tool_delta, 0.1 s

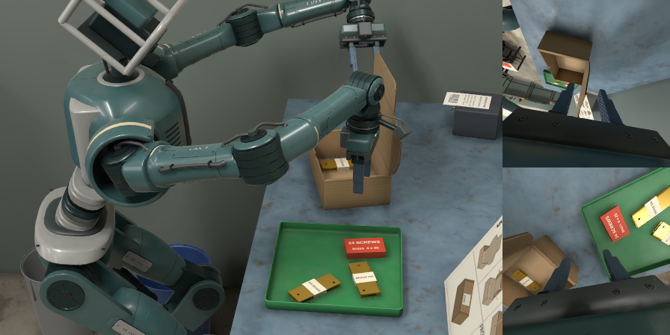R 196 916 1498, 0 100 -1, -31 -1 -95, 61. L 249 846 1888, 3 70 -71, 100 2 7, 44. Base. Camera 1040, -2 51 86, 100 4 0

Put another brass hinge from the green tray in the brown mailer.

R517558507500500529500 B500500500
